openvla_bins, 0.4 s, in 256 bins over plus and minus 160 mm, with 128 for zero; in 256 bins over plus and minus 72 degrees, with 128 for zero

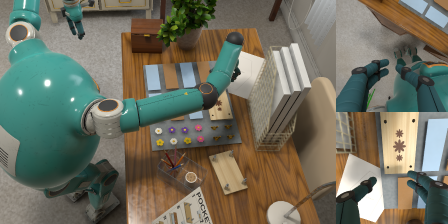R 243 -141 1507, -6 56 83, -99 9 -13, 66, tips 0 -42 146, 12 41 146, -12 41 146. L -343 -302 1310, -6 54 84, 51 74 -44, 14, tips 0 16 146, 12 -14 147, -12 -14 147. Base. Camera 1271, 5 -54 -84

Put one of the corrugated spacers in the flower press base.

127 122 132 129 129 129 135 128 128 128 128 128 128 128 128 128 128 128 128 128 128 128 29 128 128 128 128 128 128 128 128 128 128 128 128
